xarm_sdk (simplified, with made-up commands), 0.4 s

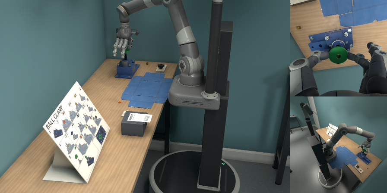R 539 -307 167, 0 0 -100, 22 97 0, 48, tips 0 -38 161, 30 94 177, 0 34 161, -30 99 175. Base. Camera -110 1823 953, 21 -87 -45, -97 -23 -1
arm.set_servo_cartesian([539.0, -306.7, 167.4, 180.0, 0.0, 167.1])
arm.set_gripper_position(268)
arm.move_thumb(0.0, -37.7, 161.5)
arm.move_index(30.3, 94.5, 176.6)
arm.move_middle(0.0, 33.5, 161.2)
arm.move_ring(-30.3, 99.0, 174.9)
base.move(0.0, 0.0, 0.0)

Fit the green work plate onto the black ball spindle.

arm.set_servo_cartesian([537.1, -306.8, 163.3, 179.8, -0.8, 167.1])
arm.set_gripper_position(184)
arm.move_thumb(0.0, -27.5, 158.8)
arm.move_index(30.3, 94.4, 176.7)
arm.move_middle(0.0, 19.3, 155.8)
arm.move_ring(-30.3, 98.7, 175.1)
base.move(0.1, 0.0, 0.0)
